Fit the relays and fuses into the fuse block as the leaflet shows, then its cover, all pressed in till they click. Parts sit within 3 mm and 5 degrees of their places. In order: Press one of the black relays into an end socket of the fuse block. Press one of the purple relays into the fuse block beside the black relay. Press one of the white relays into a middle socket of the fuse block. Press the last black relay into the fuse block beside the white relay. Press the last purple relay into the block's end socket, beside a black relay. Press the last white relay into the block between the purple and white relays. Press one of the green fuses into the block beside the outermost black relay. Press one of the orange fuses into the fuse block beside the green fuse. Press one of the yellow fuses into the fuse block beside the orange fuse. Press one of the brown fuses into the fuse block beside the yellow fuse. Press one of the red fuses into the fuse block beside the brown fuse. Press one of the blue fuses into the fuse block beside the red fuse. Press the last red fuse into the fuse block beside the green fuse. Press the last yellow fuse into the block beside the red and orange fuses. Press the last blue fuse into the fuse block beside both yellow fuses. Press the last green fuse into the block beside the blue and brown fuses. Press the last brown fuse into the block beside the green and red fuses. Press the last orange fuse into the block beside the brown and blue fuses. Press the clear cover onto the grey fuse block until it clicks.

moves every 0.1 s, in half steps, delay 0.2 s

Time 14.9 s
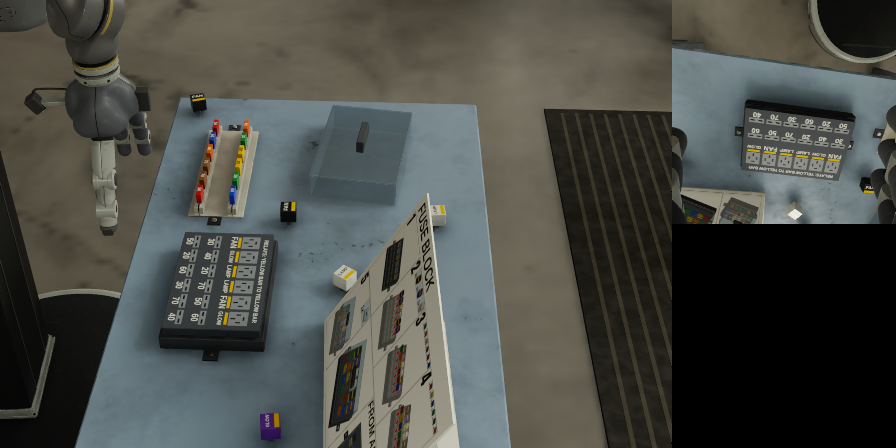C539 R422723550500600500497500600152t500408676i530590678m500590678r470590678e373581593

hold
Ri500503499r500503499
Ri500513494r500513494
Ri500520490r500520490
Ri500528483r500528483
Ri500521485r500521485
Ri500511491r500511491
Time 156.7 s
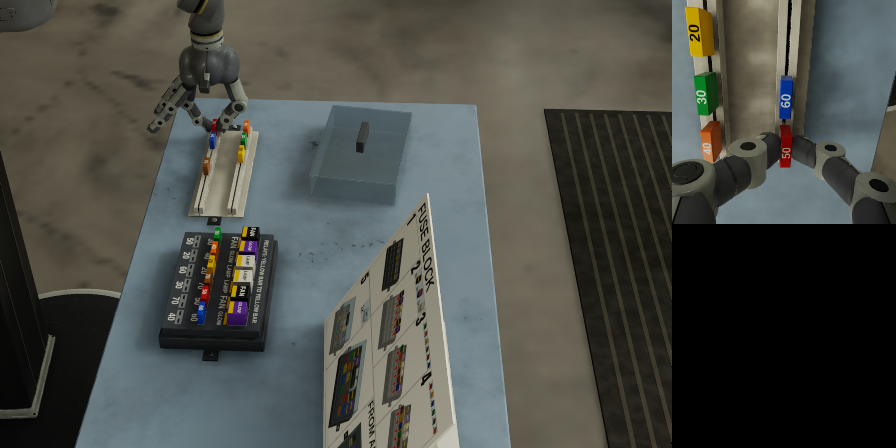C539 R444780671500600500400500506002t500487675i530611668m500513677r470612667e432618702

hold
R500496500i500498501r500495503
R500480500i500496502r500496502
R500460500i500495503
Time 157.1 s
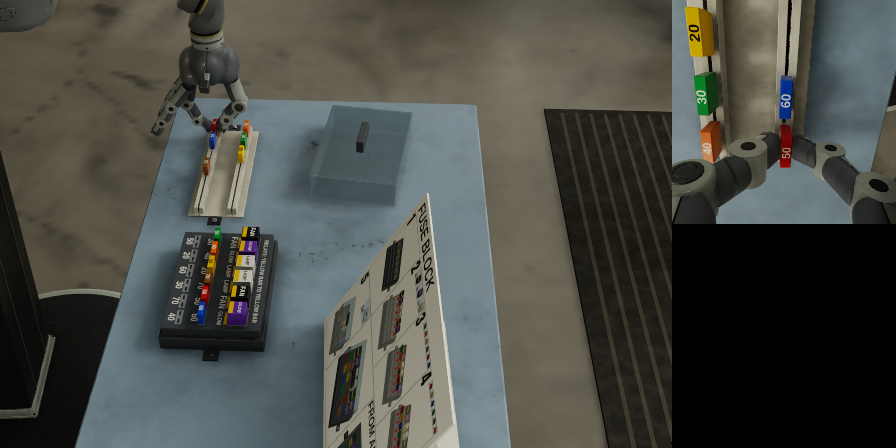C539 R444780671500600500400500506002t500487675i530608670m500513677r470606671e431618702

R498438496i500495503r500497501
R499424489i500495502r500496502
R499430461
R498450430t500520490i500497501r500496502
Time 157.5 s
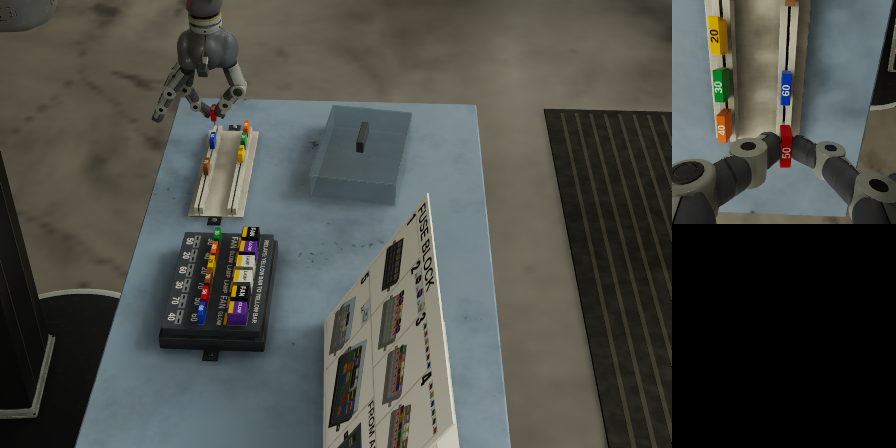C539 R444767670500600500400500506002t500487675i530602674m500513677r470601674e427604694

R499474408i500495502
R499492394
R498500391
R498502391i500498501r500498500
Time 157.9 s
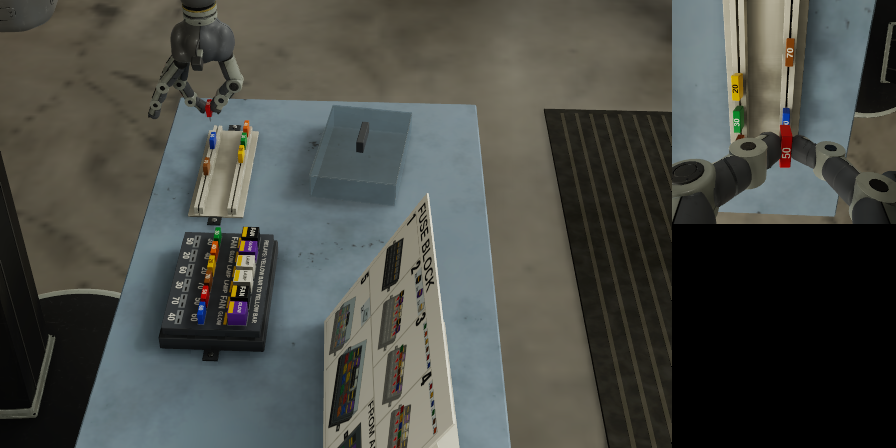C539 R444760651500600500400500506002t500487675i530596675m500513677r470597676e429598681

R499500393
R499500393
R499500393
R499500393
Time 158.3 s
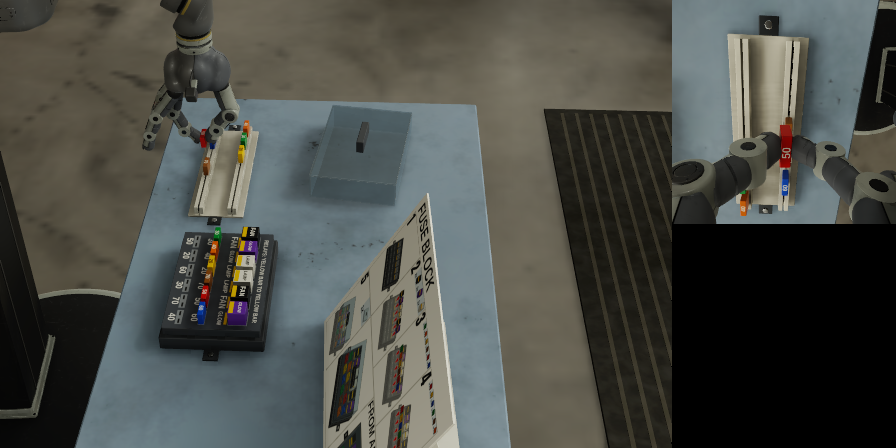C539 R444760627500600500400500506002t500487675i530594676m500513677r470595676e436600666

R500500392
R499500393
R499498393
R498502397
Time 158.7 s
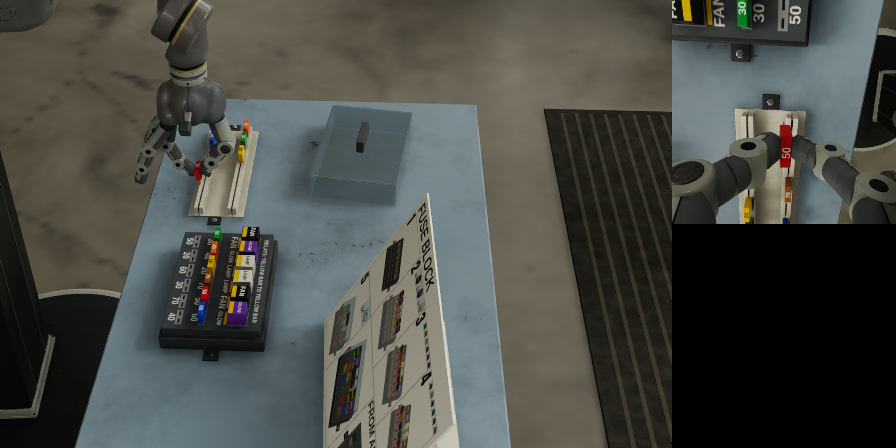C539 R443760603500600500400500506002t500487675i530594676m500513677r470595676e441605650

R498520415
R499538436
R502544466
R500540491
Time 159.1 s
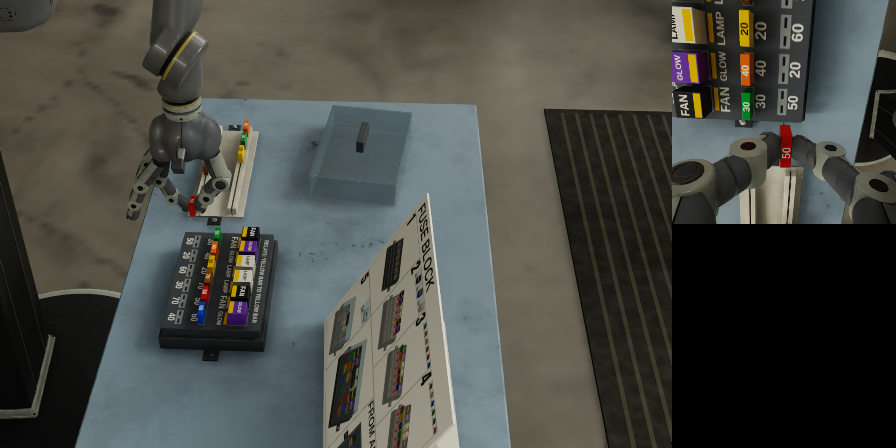C539 R443765583500600500400500506002t500487675i530594676m500513677r470595676e444612637

R498524501
hold
hold
hold
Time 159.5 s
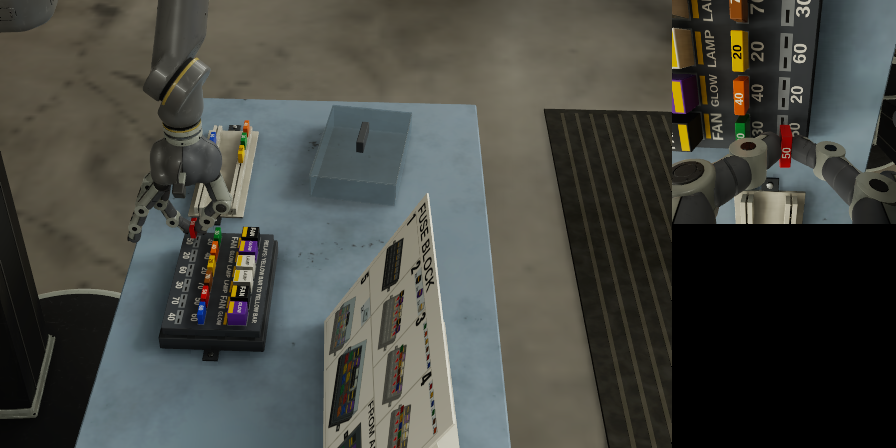C539 R443770582500600500400500506002t500487675i530594676m500513677r470595676e446617633

R502500499500498500500
R502502499
R501506497
R499508498
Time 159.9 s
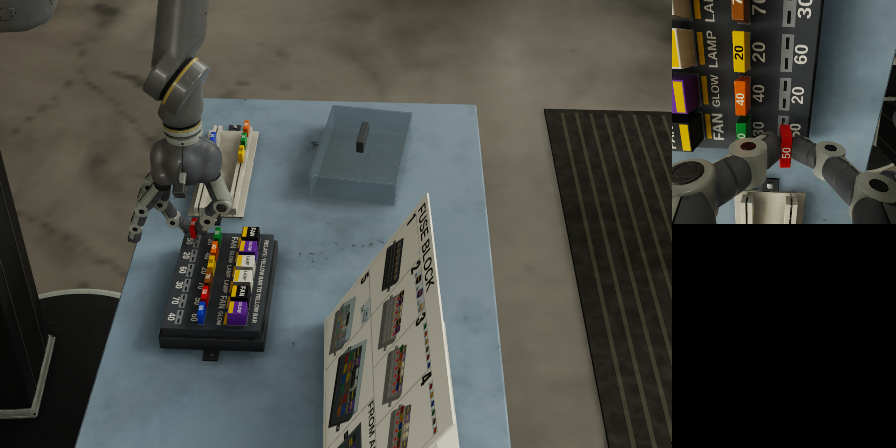C539 R443771582500600500400500505002t500487675i530594676m500513677r470595676e446617633

R500508500
R501508502
R500506500
R500504500
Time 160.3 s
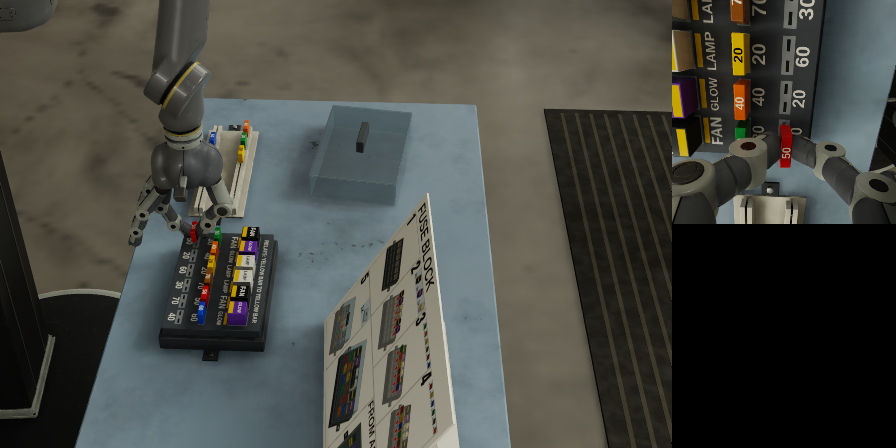C539 R443772582500600500400500506002t500487675i530594676m500513677r470595676e447618632

hold
hold
R500508500
R500514500
R500516500
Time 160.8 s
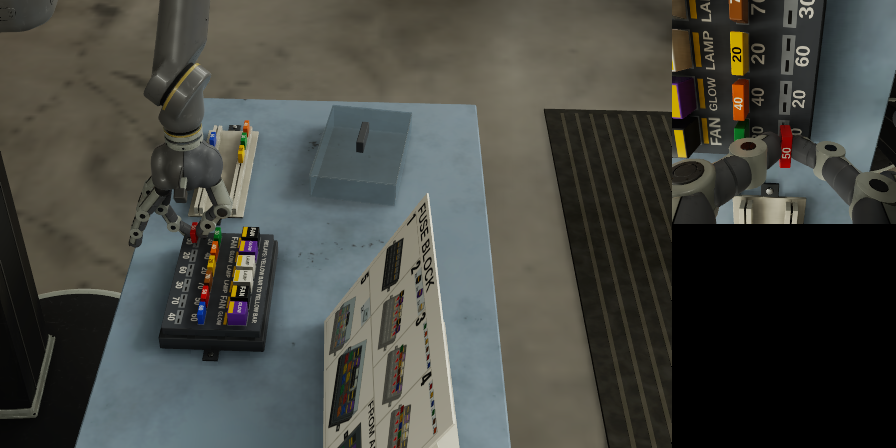C539 R443773582500600500400500506002t500487675i530594676m500513677r470595676e447619632

R500518500
R500524500
R500528500
R498524501
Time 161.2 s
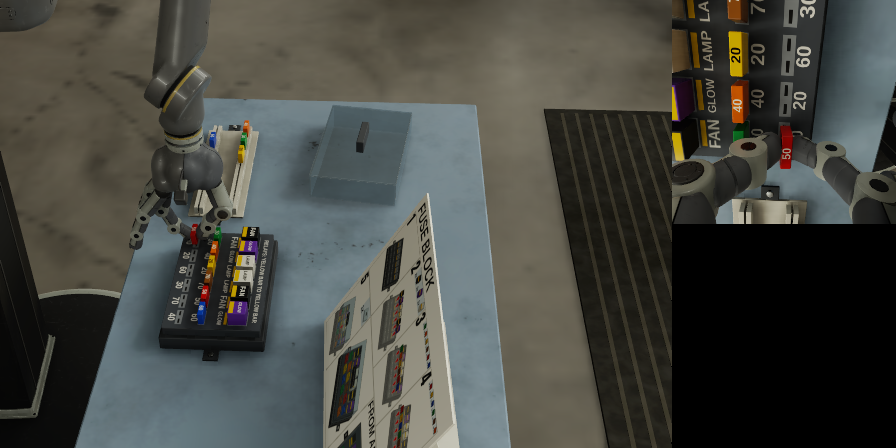C539 R443774582500600500400500506002t500488674i530594676m500513677r470595676e447620631

hold
R497508499
R497500499
R497496499
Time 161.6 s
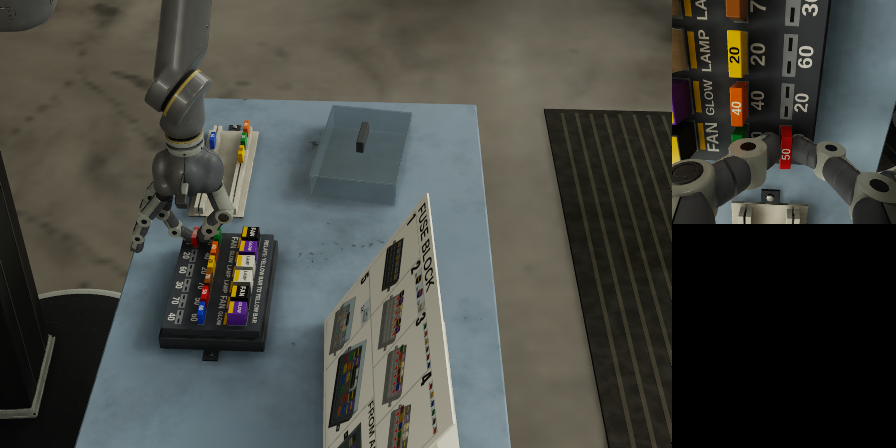C539 R443775582500600500400500506002t500487674i530594676m500513676r470595676e448621631

R497494499
hold
R500494500t500522489r500499501
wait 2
R497498499t500511495m500483492
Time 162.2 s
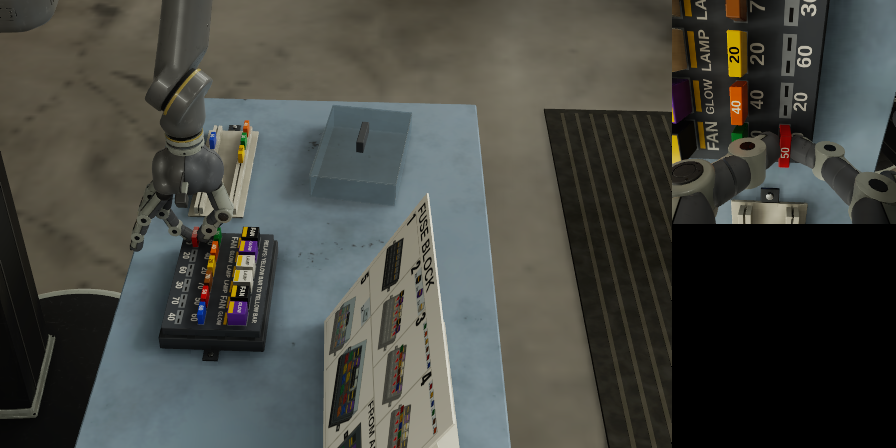C539 R443775582500600500400500506002t500487675i530594676m500512677r470594676e447620632

R497500499t500499500m500499500r500501499
Rt500498500m500501500
R497498499t500498500m500503500
R497482499
R500462504t500501500m500500499
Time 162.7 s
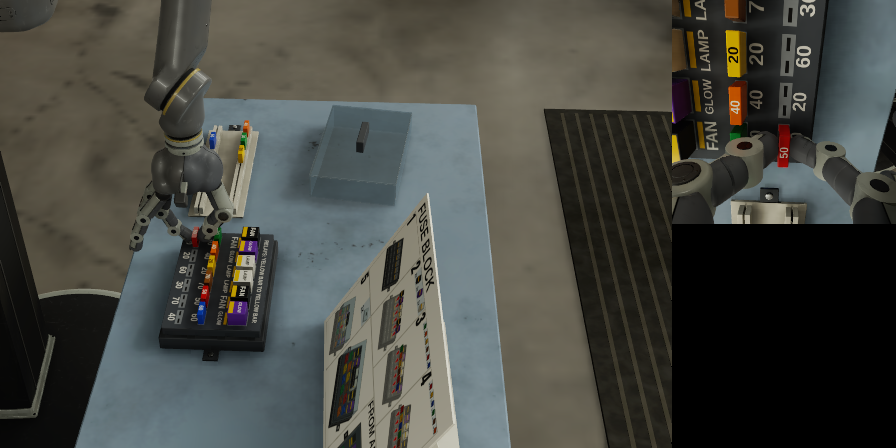C539 R443775582500600500400500506007t500484676i530594676m500514677r470595676e447620631

R505446524t500495499i500510495m500504500r500510495
R509442549t500494500i500517491m500505501r500516492
R518462576i500517490m500505501r500521487
R522488595i500516489m500503501r500518488
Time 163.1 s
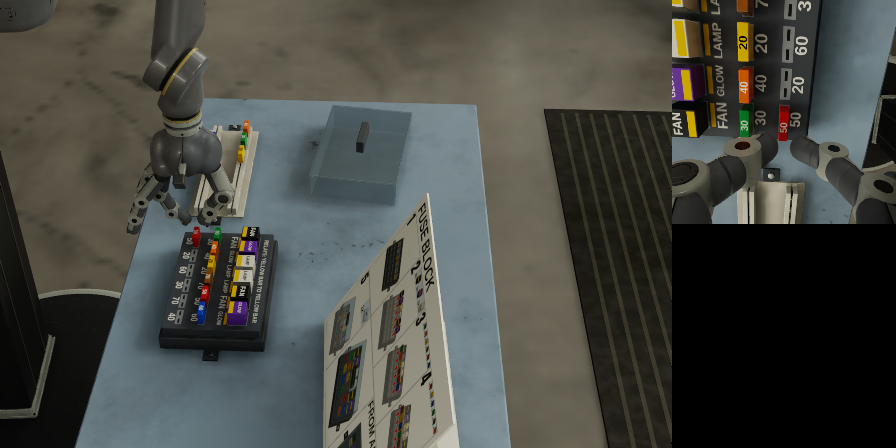C539 R444764587500600500400500506014t500480675i530603672m500518677r470604672e444611639

R524500604i500514490r500513490
R523500606i500511492r500508494
R520500605i500506495m500501500
R522500604i500502498
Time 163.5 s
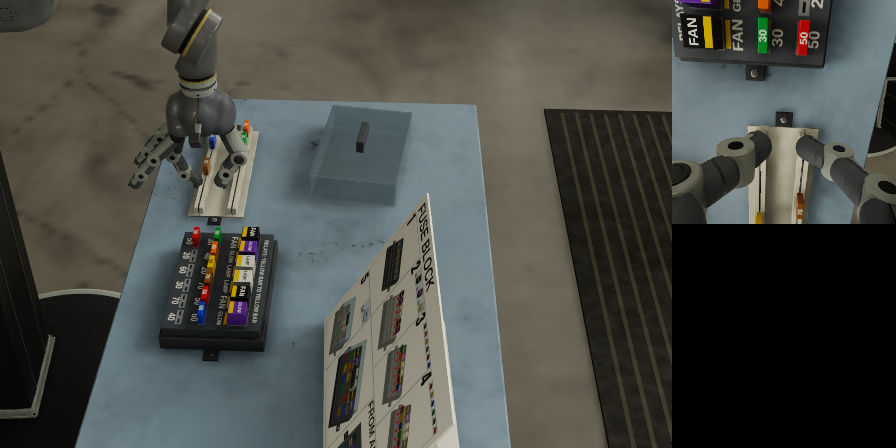C539 R449762609500600500400500506019t500477676i530622659m500520678r470623659e442606656

R524502604i500501499
R524502604i500503497
R523504602
R521510594r500500499
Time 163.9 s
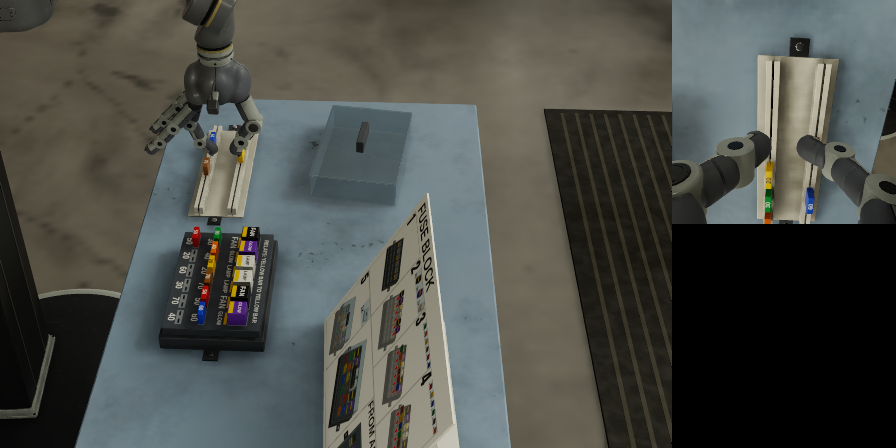C539 R454762632500600500400500506020t500477676i530622659m500521678r470624657e437605674

R514530568i500504496
R509550542r500501499
R506556517502502499500
R502552504
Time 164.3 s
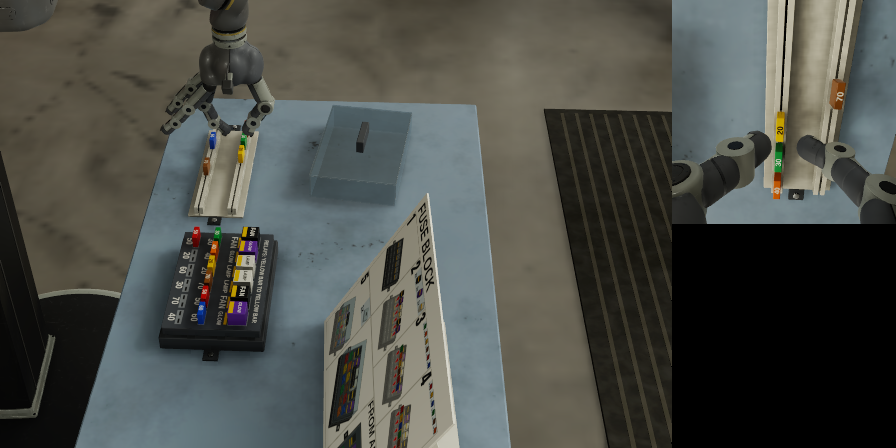C539 R457769648500600499400500506020t500477676i530622659m500521678r470624657e437610685

R500546500
R500538500
R500522500
hold
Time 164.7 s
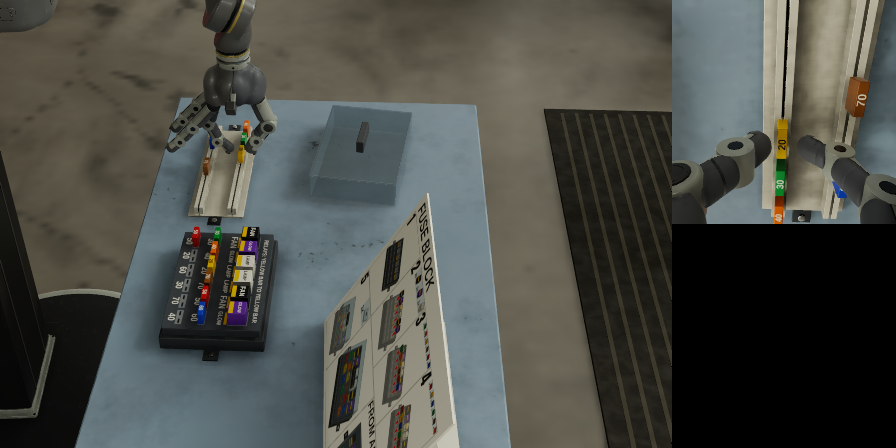C539 R458779649500600500400500506020t500477676i530622659m500521678r470625657e442619683

hold
hold
Rt500504500i500503497m500496500
Rm500495500
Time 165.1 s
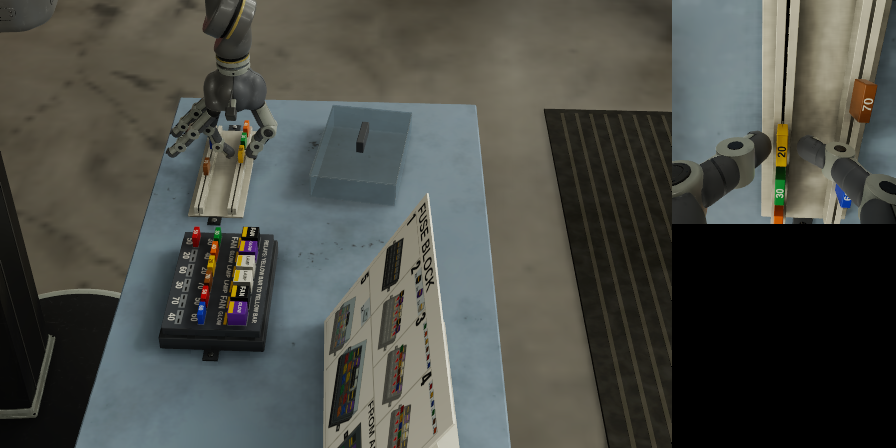C539 R458780649500600500400500506020t500477676i530622659m500521678r470625657e443620683

Rt500504500
Rt500504500i500503497m500495500
Rt500504500m500495500
Rt500504500m500495500
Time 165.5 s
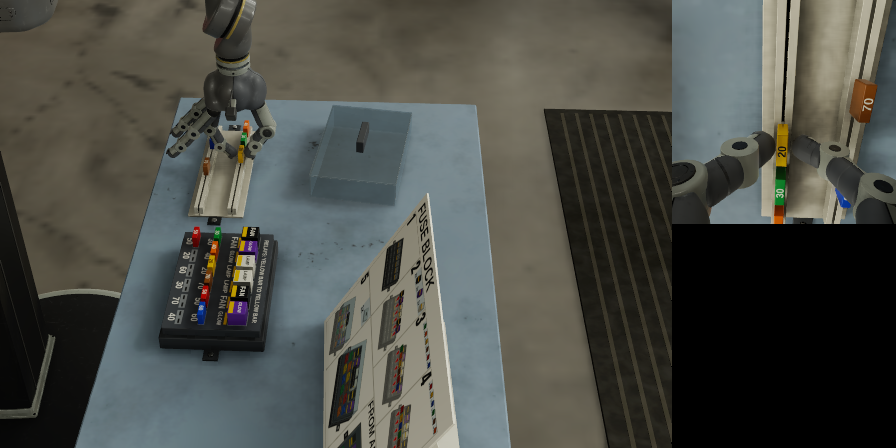C539 R458780649500600500400500506011t500482676i530621660m500516678r470625657e443620683

Rt500504500m500495500
Rt500504498m500493497r500499501
Rt500512494i500500499m500480490r500494505
Rt500520490i500497503m500469482r500493506
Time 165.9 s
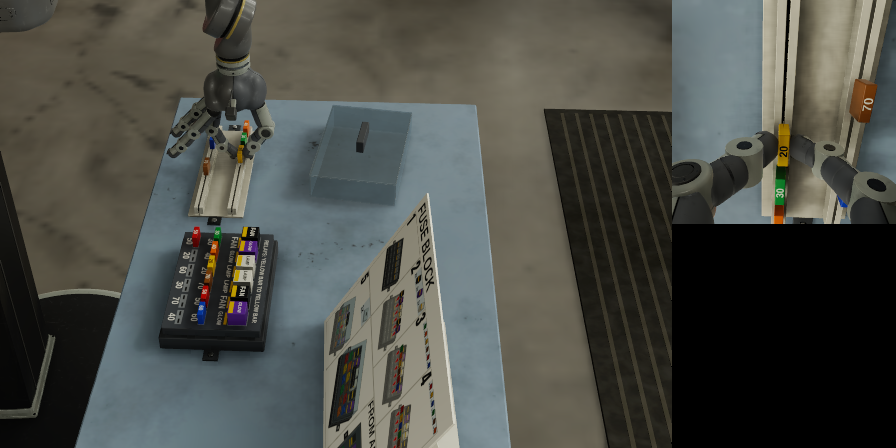C539 R458780649500600500400500506005t500484676i530621661m500513679r470625657e443620683

Rt500521489i500494505m500467481r500493506
Rt500521490i500494505m500467481r500492506
Ri500493505r500492506
Rr500492506
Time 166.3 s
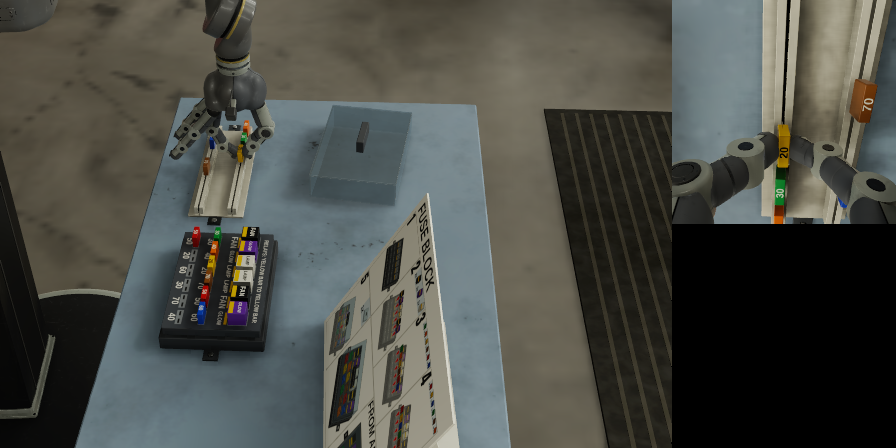C539 R458780649500600500400500506002t500486675i530614666m500511677r470616664e443620683

Ri500496503r500492505
Ri500495503r500492505
R500498500
R500484500i500499501r500494503
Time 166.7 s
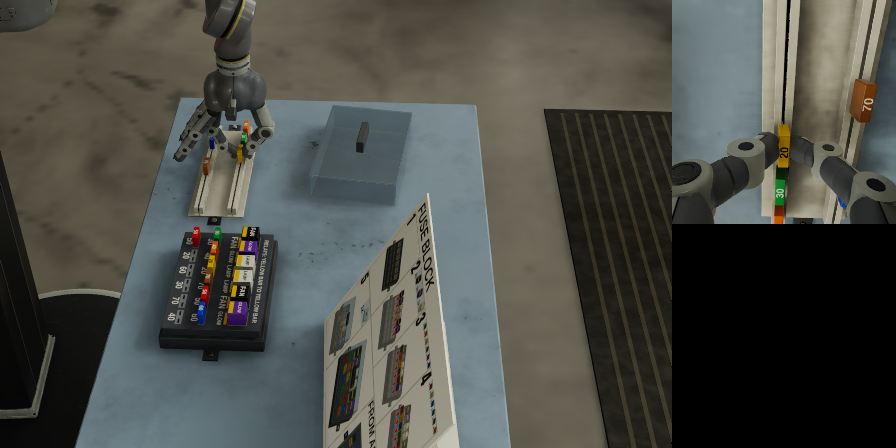C539 R458780649500600500400500506002t500486675i530608670m500511677r470606671e443620683

R500464500i500497501
R499444498
R499430494i500498501r500496502
R494432472i500495502r500496502
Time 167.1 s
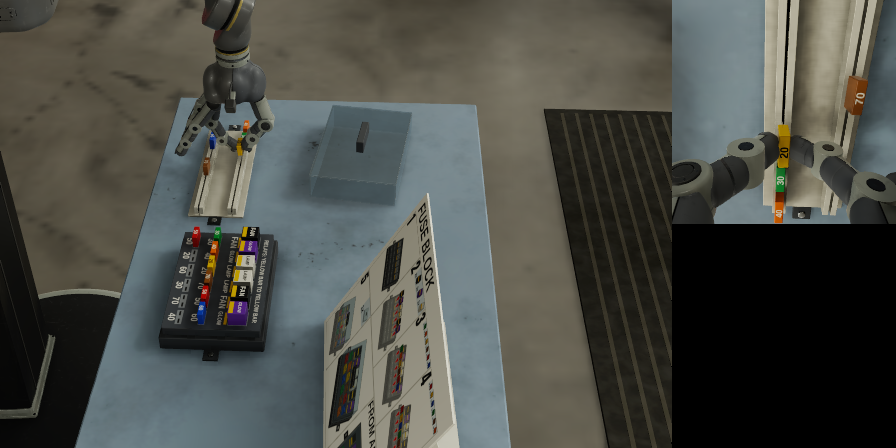C539 R458773649500600500400500506002t500486675i530603673m500511677r470600674e439613683

R489444448
R487466424
R482488409i500495502r500498501
R481500403
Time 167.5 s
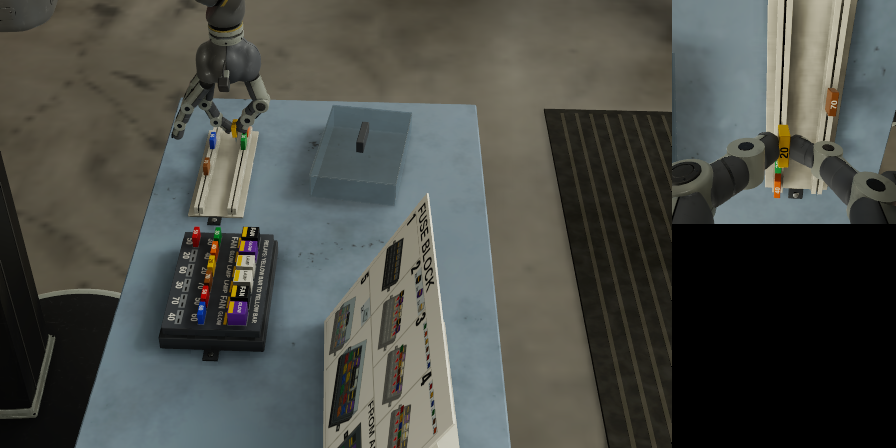C539 R456760638500600500400500506002t500486675i530598675m500511677r470597676e435603677

R481502403
R480500405
R480498405
R479500404498500501500
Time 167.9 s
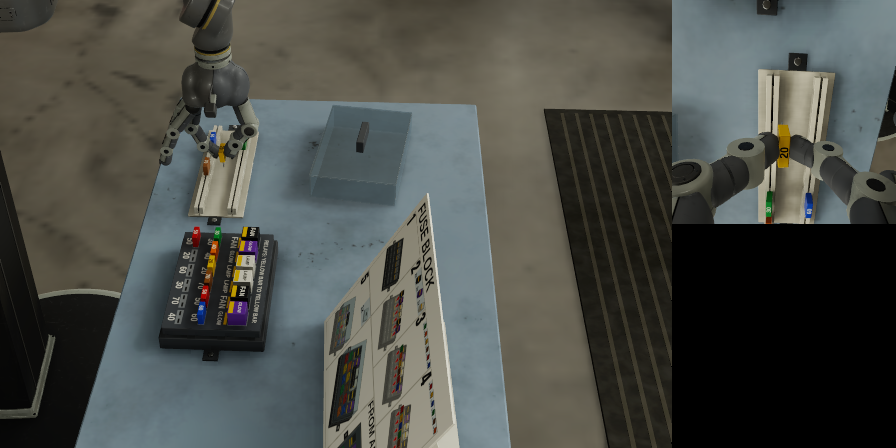C539 R451760617500600500400500506002t500486675i530595676m500511677r470595676e440604661

R479500404
R482500405
R481500403
R482500405
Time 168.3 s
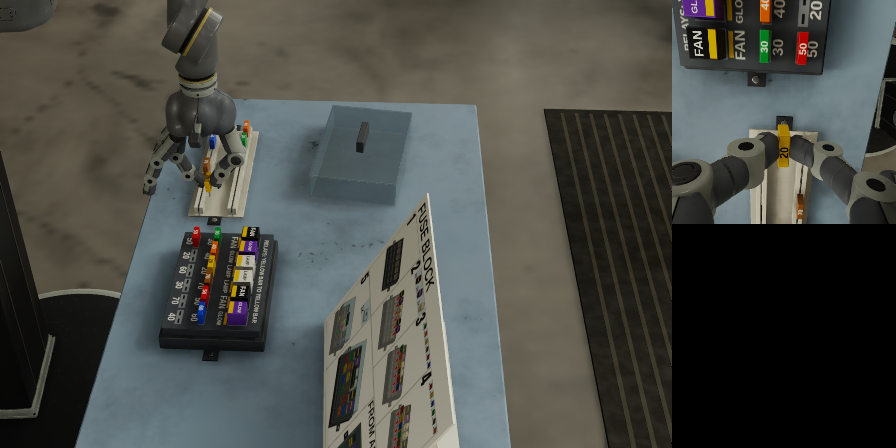C539 R447760595500600500400500506002t500486675i530595676m500511677r470595676e442607646

R482504409
R485522430
R489542452
R495544476
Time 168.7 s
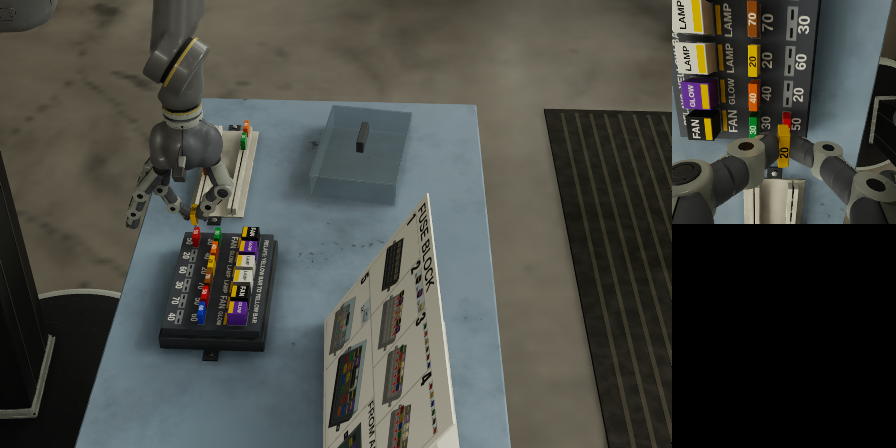C539 R443763576500600500400500506002t500486675i530595676m500511677r470595676e444612632

R499536494
R500520500
hold
hold
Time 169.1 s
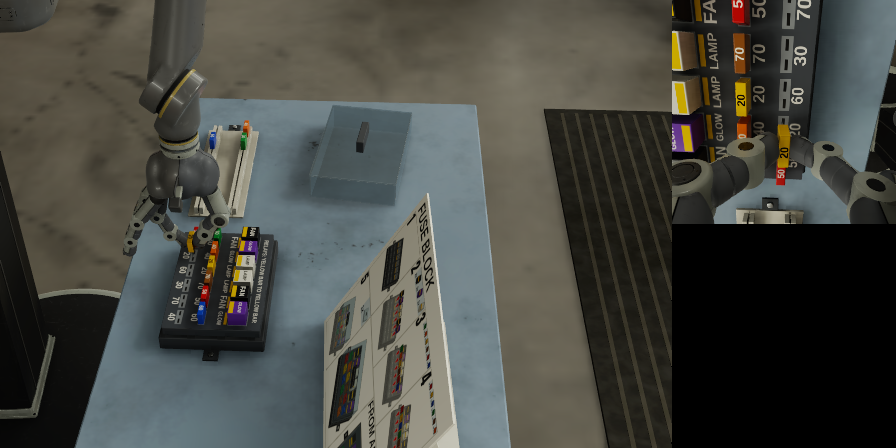C539 R443771573500600500400500506002t500486675i530595676m500511677r470595676e446619627

hold
hold
R498502501
R498506501
R500508500
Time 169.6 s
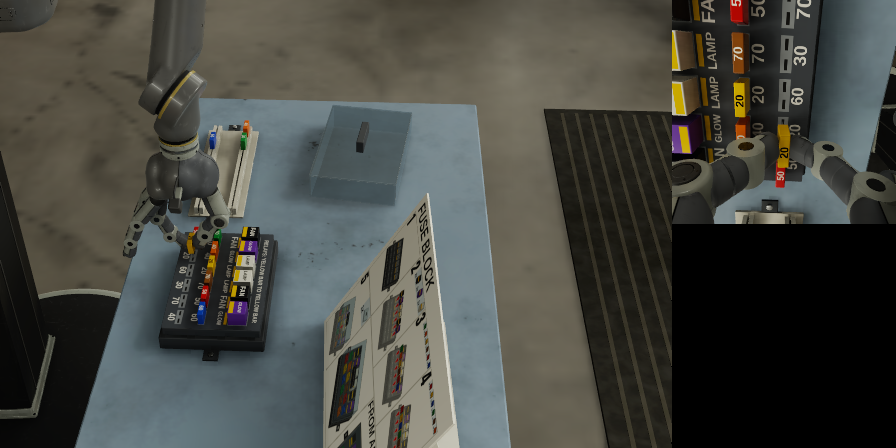C539 R442771573500600500400500506002t500486675i530595676m500511677r470595676e445619627

R502508499
R500508500
R500506500
hold
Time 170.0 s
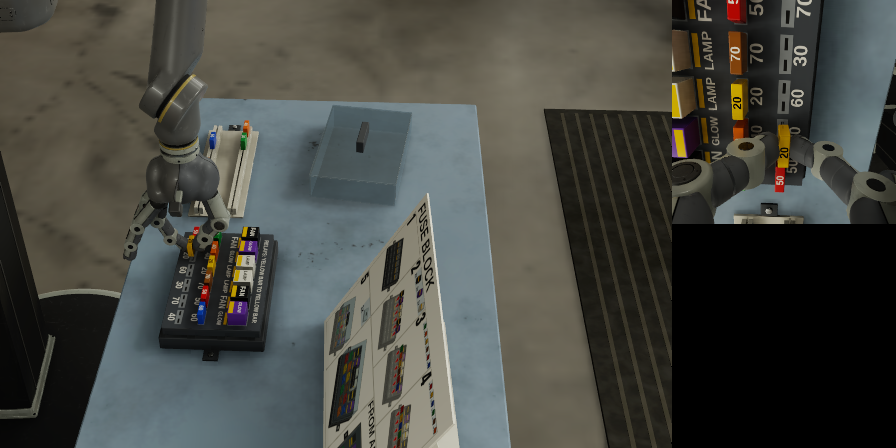C539 R442772573500600500400500506002t500486675i530595676m500511677r470595676e446620626

hold
R500508500
R500514500
R500518500
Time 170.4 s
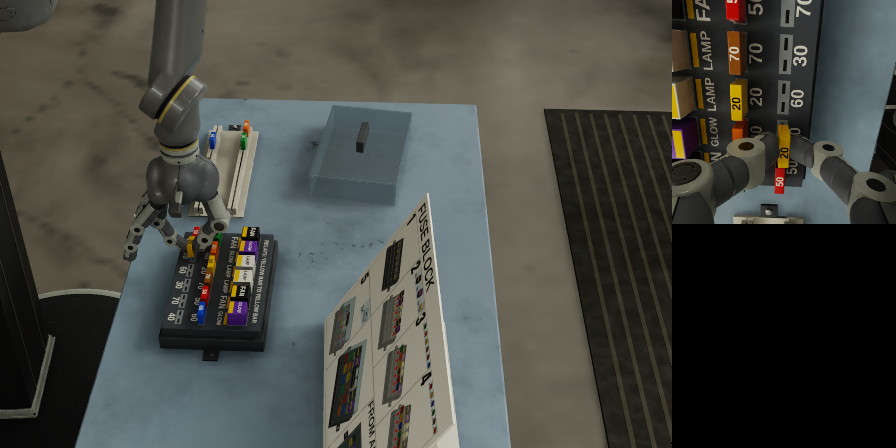C539 R442773573500600500400500506002t500486675i530595676m500511677r470595676e446620626

R500520500
R500524500
R498528501
R498522501
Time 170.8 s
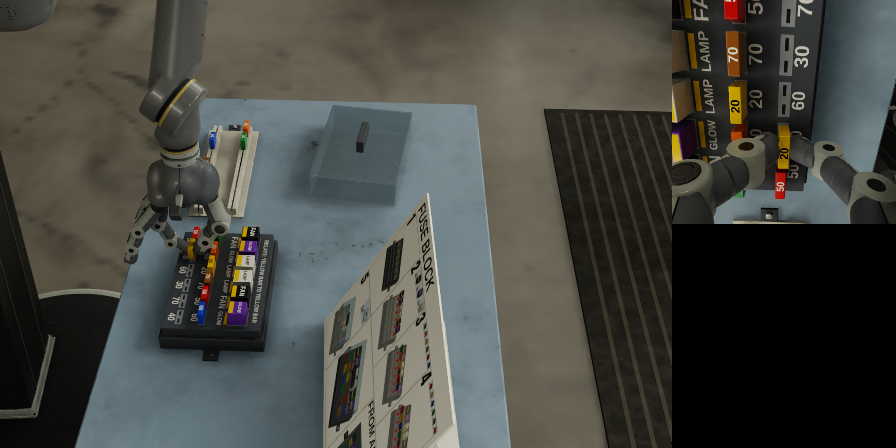C539 R443775573500600500400500506002t500486674i530595676m500511677r470595676e447622625

R498516501
R498510501
R498502501
R498498501
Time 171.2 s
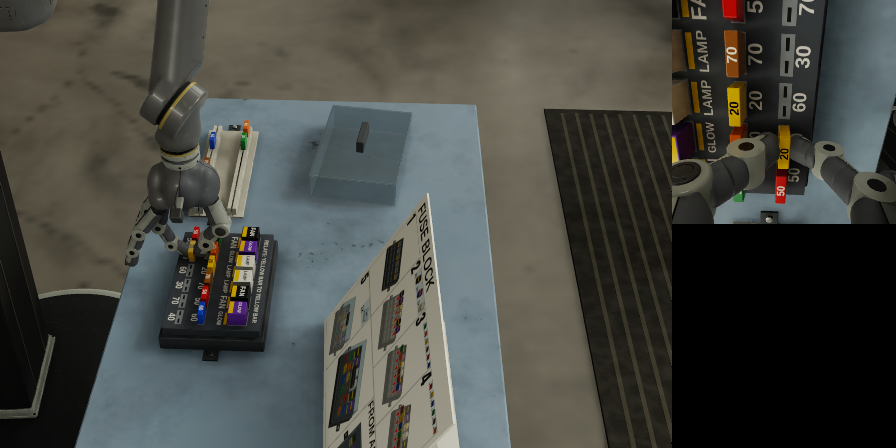C539 R443775573500600500400500506002t500486674i530595676m500511677r470595676e447622625

R498496501
hold
R500496500
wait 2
R497498499t500511495m500483492
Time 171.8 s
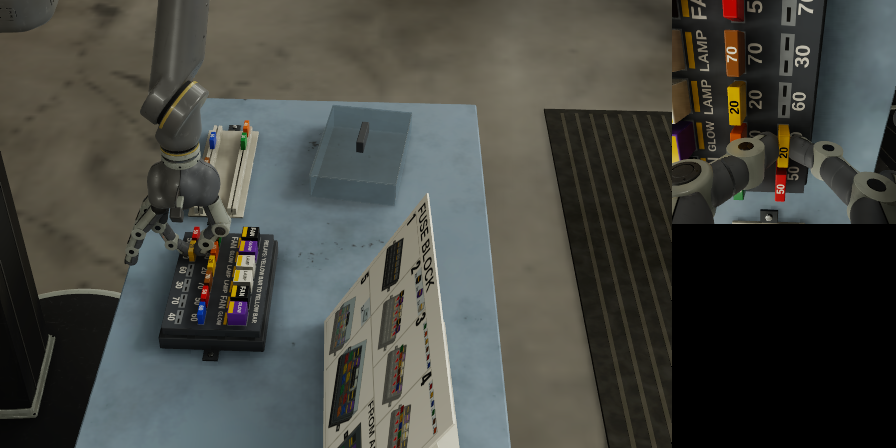C539 R443775573500600500400500506002t500486675i530595676m500511677r470595676e446622625

R497500499t500500499m500499500
R496502500t500498500m500501500
R496498500t500498500m500502500
R498484501
R500466504t500501500
R499446521t500496500i500510495m500506500r500510495
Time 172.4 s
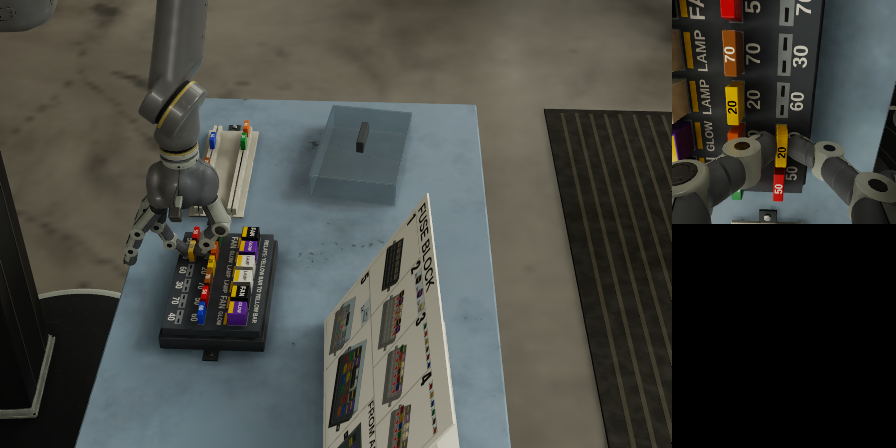C539 R442774573500600500400500506008t500482675i530595676m500513677r470595676e446620625

R500440542i500519489m500507500r500517491
R502460570i500520488m500506501r500517490
R503486591i500518488r500513491
R503498602t500498500i500512491
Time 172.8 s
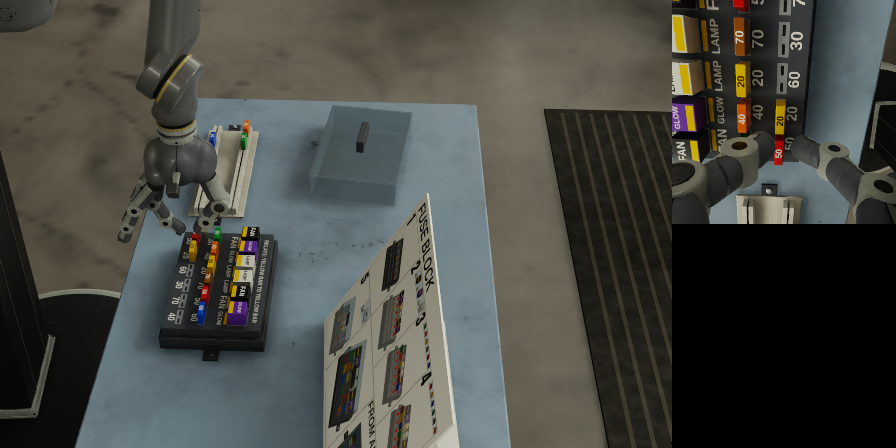C539 R442763579500600499400500506016t500479675i530607669m500518677r470608670e443610635

R502500605i500508494m500501500r500507494
R500500604r500506495
R502500603i500502498r500506495
R501502601
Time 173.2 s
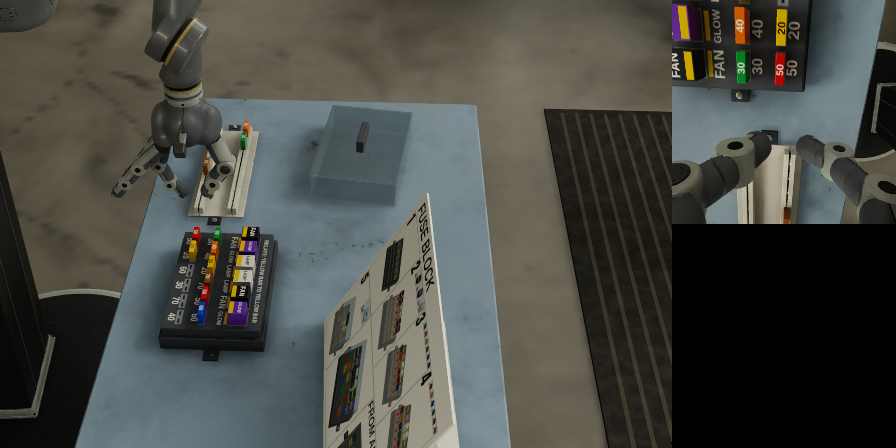C539 R443762602500600499400500506020t500477675i530623658m500520678r470614666e441604649

R502500603i500501499
R502500603i500503497r500505496
R502500603i500503497r500505496
R501500601i500504496r500505496
